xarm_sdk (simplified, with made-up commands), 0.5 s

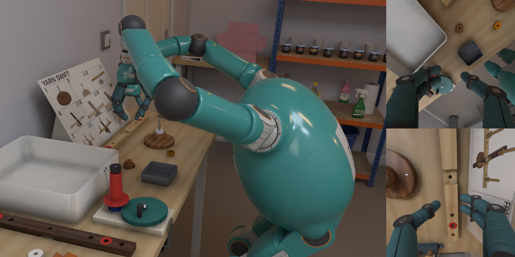R 597 -103 73, 0 1 -100, 100 0 0, 37, tips 0 -28 144, 12 26 146, -12 26 146. L 423 278 240, 0 0 -100, -71 -70 -1, 37, tips 0 28 145, 12 -26 146, -12 -26 146. Base. Camera 22 1222 617, 21 -90 -38, -97 -25 6
right.set_servo_cartesian([597.3, -103.5, 73.0, 179.9, -0.3, 90.0])
right.set_gripper_position(246)
right.move_thumb(0.0, -27.9, 144.5)
right.move_index(11.5, 25.7, 145.9)
right.move_middle(-11.5, 25.7, 145.9)
left.set_servo_cartesian([423.4, 278.5, 240.4, -179.7, -0.1, -45.3])
left.set_gripper_position(249)
left.move_thumb(0.0, 27.9, 145.5)
left.move_index(11.5, -26.1, 146.2)
left.move_middle(-11.5, -26.0, 146.2)
base.move(0.0, 0.0, 0.0)

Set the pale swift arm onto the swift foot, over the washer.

right.set_servo_cartesian([596.6, -102.9, 73.1, 179.8, -0.4, 90.1])
right.set_gripper_position(304)
right.move_thumb(0.0, -31.7, 145.8)
right.move_index(11.5, 30.8, 146.8)
right.move_middle(-11.5, 30.8, 146.8)
left.set_servo_cartesian([419.0, 324.3, 236.5, -179.7, 0.4, -44.8])
left.set_gripper_position(250)
left.move_thumb(0.0, 27.4, 145.2)
left.move_index(11.5, -26.0, 146.3)
left.move_middle(-11.5, -25.5, 146.2)
